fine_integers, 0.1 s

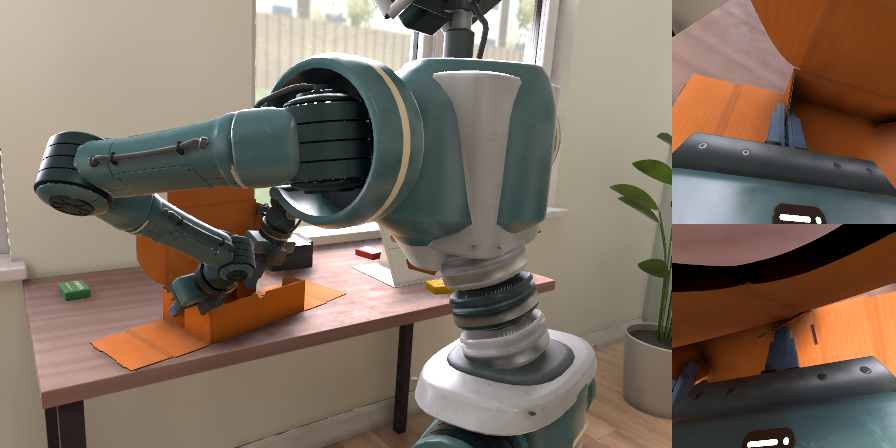R 528 -83 44, 42 14 -90, -4 -98 -17, 0. L 511 110 38, 77 4 -63, 5 -100 0, 2. Base. Camera -316 641 410, 63 -75 -20, -76 -65 4
52844,-8256,4419,-29153,1130,-6315,0,51112,11007,3794,-28181,-637,-13376,198,0,0,0

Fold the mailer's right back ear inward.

53935,-7770,4531,-29392,299,-6071,46,51354,11173,2843,-27673,-683,-14224,0,-1,-1,0
